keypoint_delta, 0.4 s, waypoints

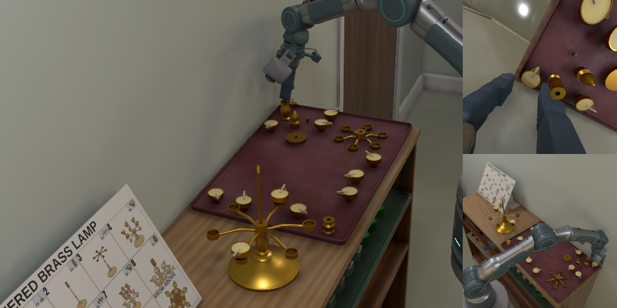R 97 1041 2073, -17 98 4, -20 0 -98, 47. Base. Camera 1961, -3 51 86, 100 6 0

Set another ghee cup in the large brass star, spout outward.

R500540500501500501499500502 B500500500
